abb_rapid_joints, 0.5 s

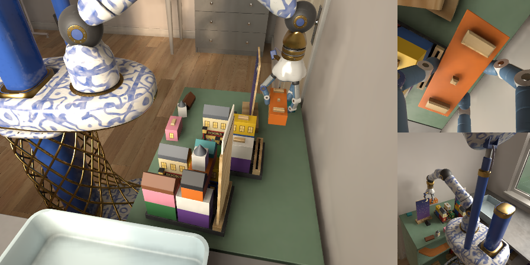R joints -10 51 -19 75 18 56 -4, 629 -3 166, 1 1 -100, 99 -14 1, 59, tips 0 -43 147, 30 18 147, -29 18 147. Torso joints 585. Base. Camera 434 -728 649, -7 76 -65, 100 8 -1
MoveAbsJ [-10.5,51.3,-18.5,75.0,18.0,56.0,-3.7], vmax, fine, tool0;
g_MoveTo 58.8;
Set_thumb [0.0,-42.9,146.7];
Set_index [30.0,18.0,146.6];
Set_middle [-29.1,18.1,147.0];
Set_torso [584.5];
Set_base [0.0,0.0,0.0];

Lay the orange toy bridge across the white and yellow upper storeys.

MoveAbsJ [-7.0,37.2,-22.0,96.9,17.3,49.3,-13.3], vmax, fine, tool0;
g_MoveTo 44.2;
Set_thumb [0.0,-30.2,144.0];
Set_index [25.6,10.0,144.7];
Set_middle [-24.3,9.7,145.0];
Set_base [-0.1,-0.1,0.0];
